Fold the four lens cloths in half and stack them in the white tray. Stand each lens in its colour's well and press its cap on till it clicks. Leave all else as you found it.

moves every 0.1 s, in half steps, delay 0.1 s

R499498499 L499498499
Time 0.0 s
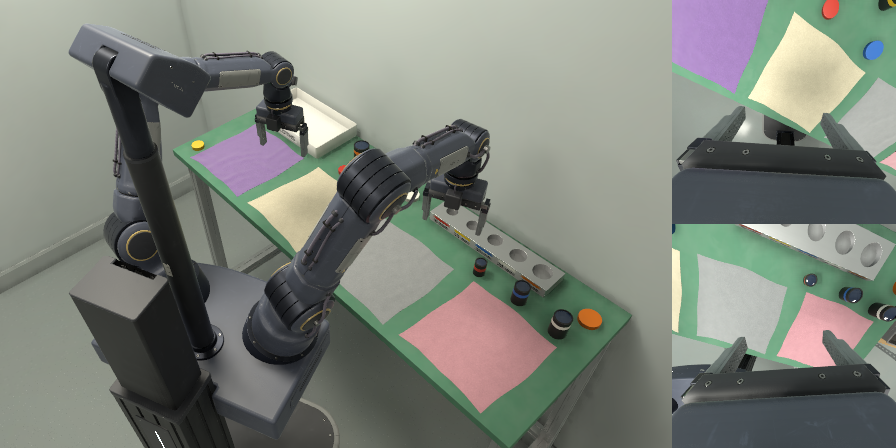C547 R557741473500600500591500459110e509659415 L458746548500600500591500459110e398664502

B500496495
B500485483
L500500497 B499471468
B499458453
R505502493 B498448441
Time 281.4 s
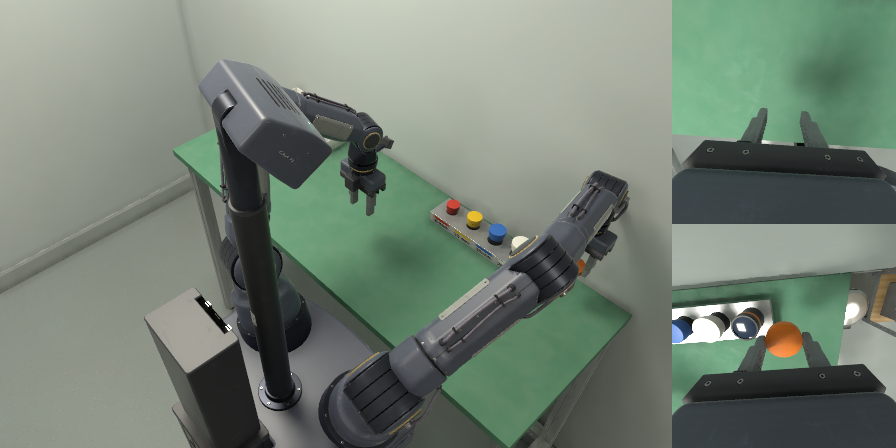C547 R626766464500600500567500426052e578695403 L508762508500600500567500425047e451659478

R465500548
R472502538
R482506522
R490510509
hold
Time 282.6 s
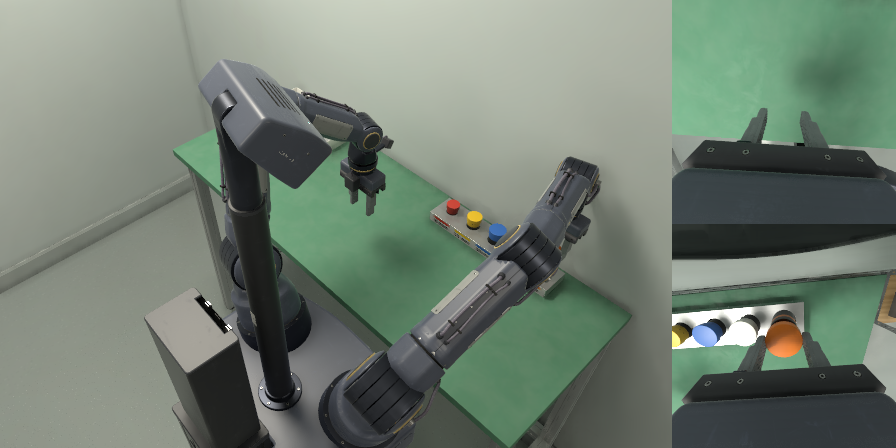C547 R618768476500600500567500426052e575698411 L508762508500600500567500425047e451659478

R500506497
R500506497
R499506499
R497506497
R497506497
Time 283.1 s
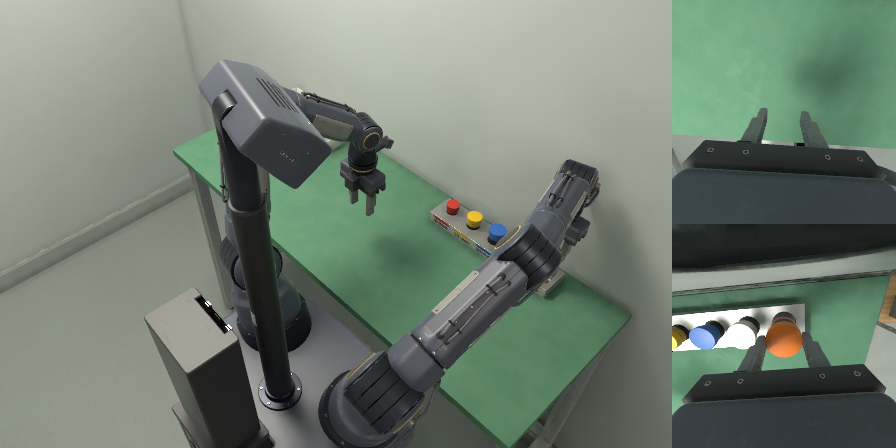C547 R618770476500600500567500426052e575698412 L508762508500600500567500425047e451659478

R499506499
R499506499
R499506499
R499506499
R499506499
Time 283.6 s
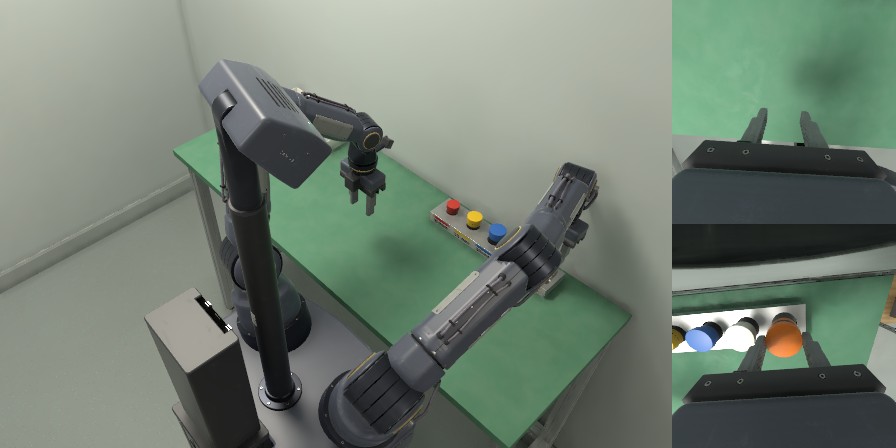C547 R618772476500600500567500426052e576699412 L508762508500600500567500425047e451659478

R500506497
R499506496
R497506497
R499508499
R499508499
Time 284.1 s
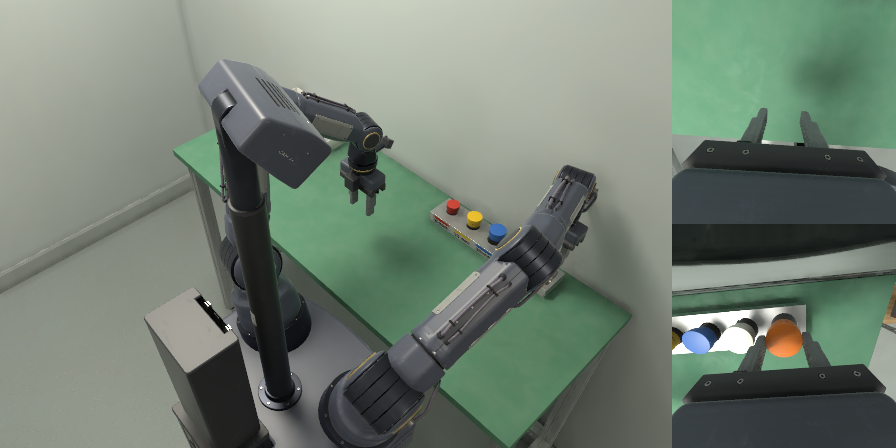C547 R618774476500600500567500426052e576699412 L508762508500600500567500425047e451659478

R499506499
R499506499
R499506499
R499498499
hold
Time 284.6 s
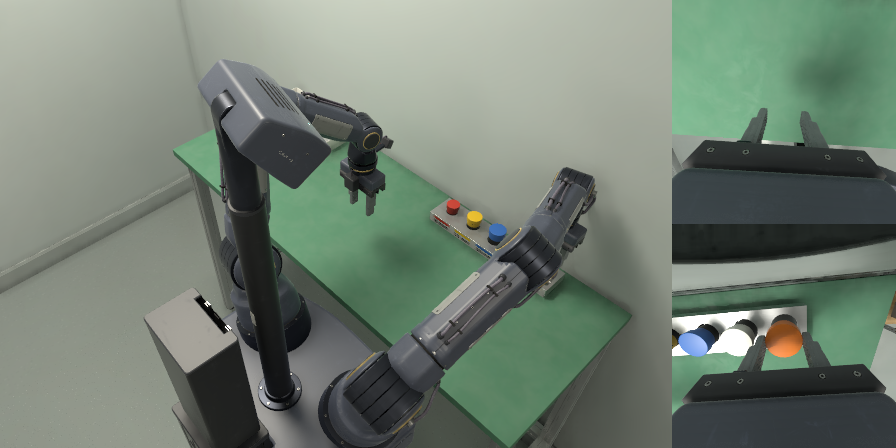C547 R618775476500600500567500426052e576700412 L508762508500600500567500425047e451659478

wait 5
R499500499
R499502499
R499504499
hold
R499506499
R499508499
hold
R499510499
R499512499
hold
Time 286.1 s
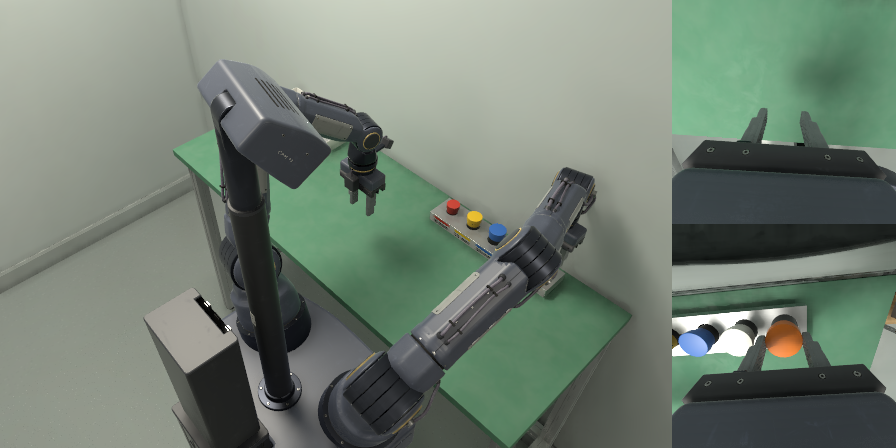C547 R618775476500600500567500426052e576700412 L508762508500600500567500425047e451659478

R499512499
R499514499
hold
R499516499
R499518499
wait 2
R499514499
R499510499
R499506499
R499502499
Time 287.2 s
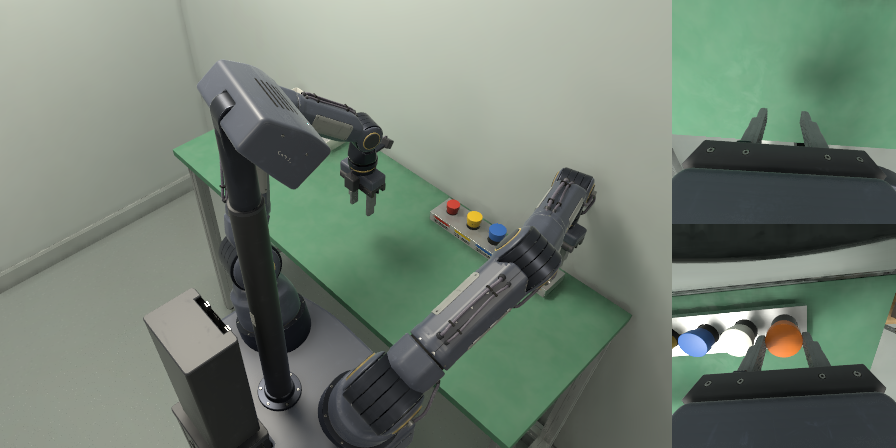C547 R618775476500600500567500426052e576700412 L508762508500600500567500425047e451659478

R499496499
R499494499
R499492499
hold
hold
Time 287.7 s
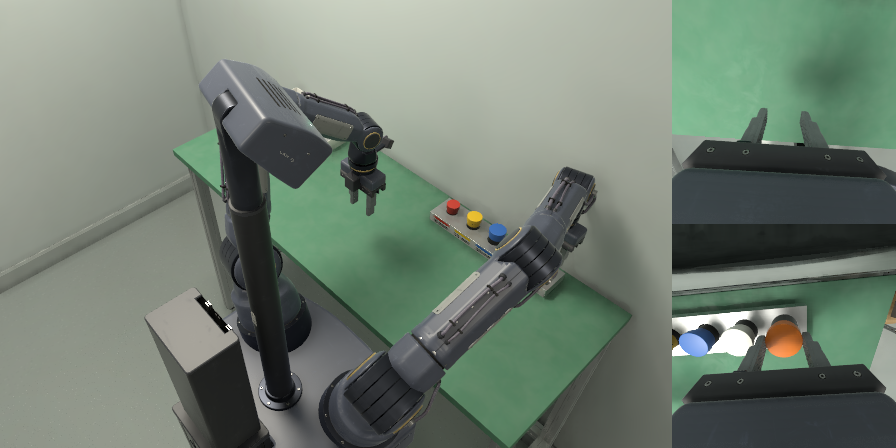C547 R618775476500600500567500426052e576700412 L508762508500600500567500425047e451659478

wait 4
R499500499
hold
R499502499
hold
hold
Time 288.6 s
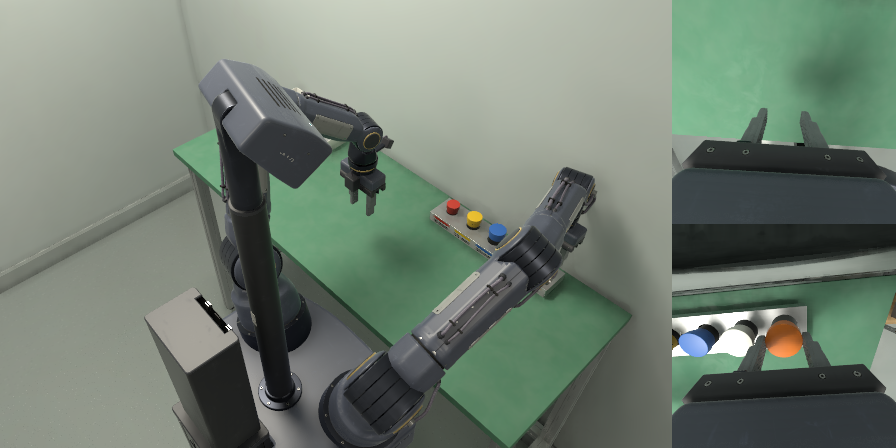C547 R618775476500600500567500426052e576700412 L508762508500600500567500425047e451659478

hold
R499498496500500500514
R499498496500500500507
hold
R499498499
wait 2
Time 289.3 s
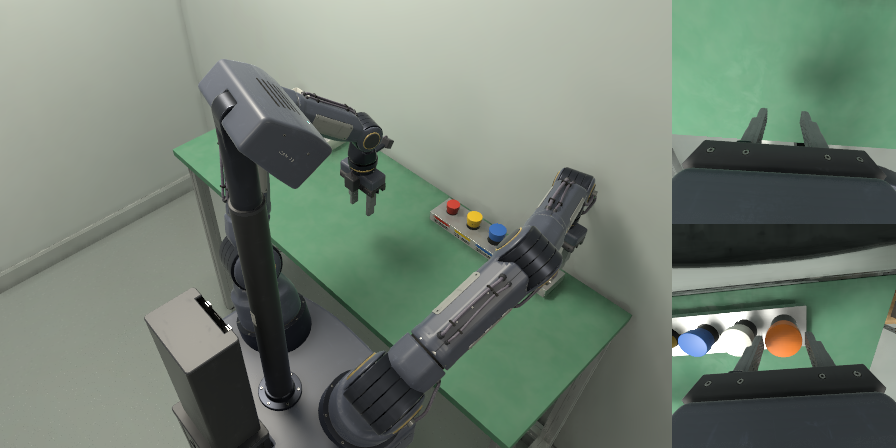C547 R618775476500600500567500426059e576700412 L508762508500600500567500425047e451659478

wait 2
R499490499
R499478499
R499460499
R496446496
R487444485
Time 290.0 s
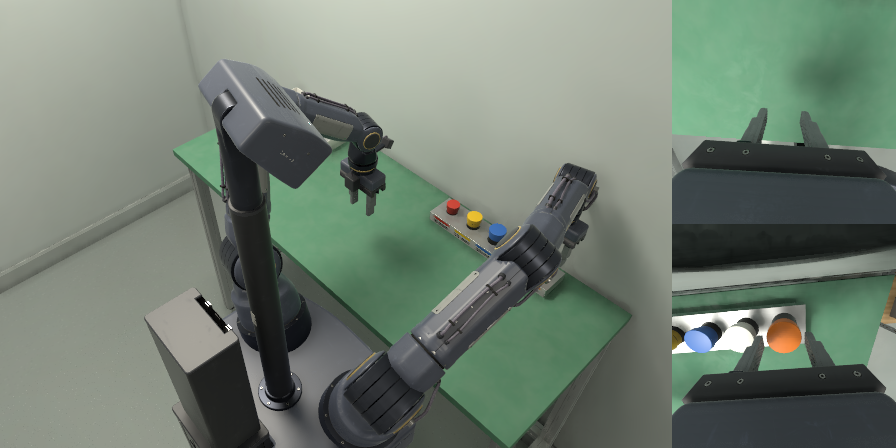C547 R618771476500600500567500426059e575699412 L508762508500600500567500425047e451659478

R476452470500500500540 L499498499500500500540
R462470451500500500540 L499498499500500500540
R452486438500500500540 L499498499500500500540
R447494429500500500540 L499498499500500500540
R446496428500500500540 L499500499500500500540
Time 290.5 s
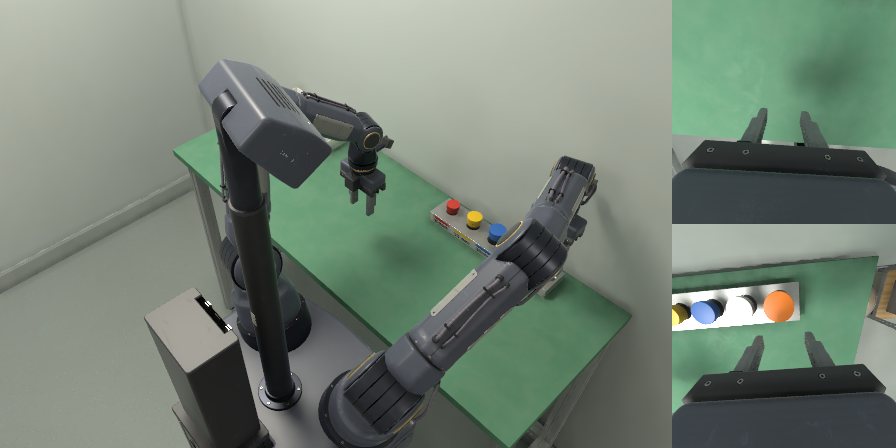C547 R610761465500600500567500426070e571681397 L508762508500600500567500425055e451659478

R446496431500500500533 L499500499500500500540
R447494432 L499498499501500499533
R446494431 L499498499
R447494429 L499498499500500500500
R448494431
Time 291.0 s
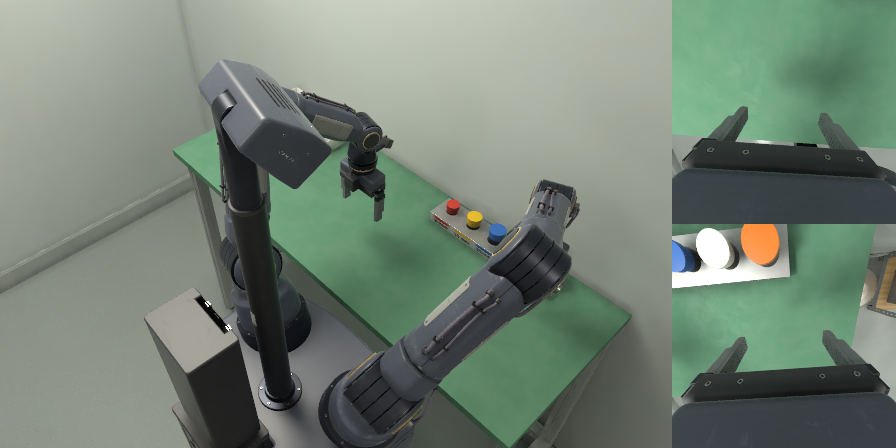C547 R597760449501600500567500426110e564671384 L508762508500600500567500425109e451659478

R448496434
R452496438
R462496448
R474496465 L499500499
R481498476
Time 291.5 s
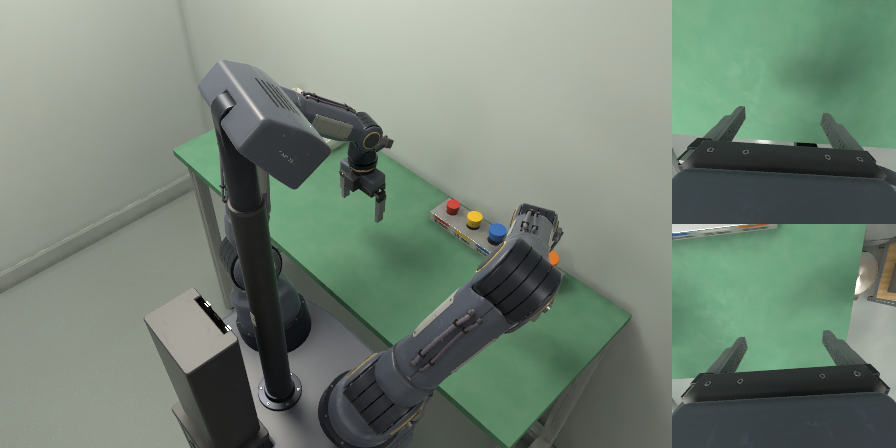C547 R584760431501600500567500426110e554662369 L508762508500600500567500425110e451659478

R489498488
hold
hold
hold
hold
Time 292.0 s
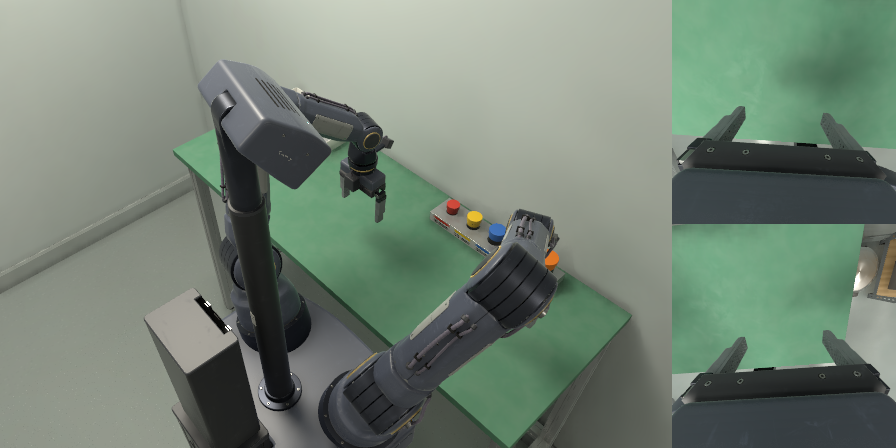C547 R582759429501600500567500426110e553662367 L508762508500600500567500425110e451659478

hold
hold
hold
hold
hold
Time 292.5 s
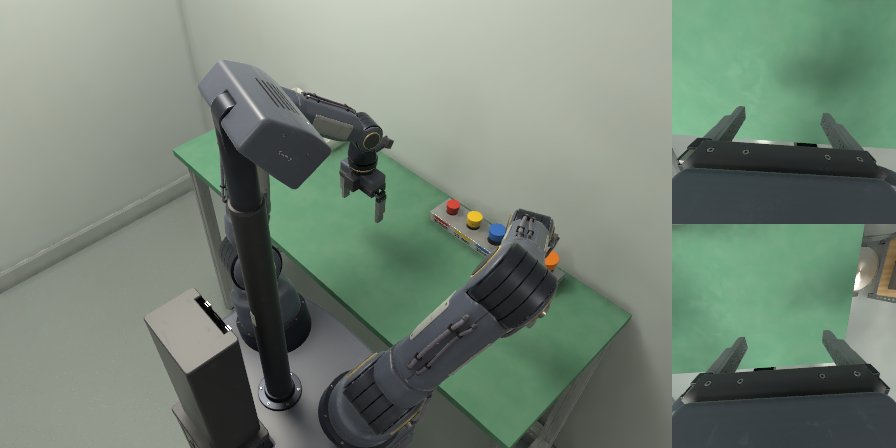C547 R582759429500600500567500426110e553662367 L508762508500600500567500425110e451659478

done
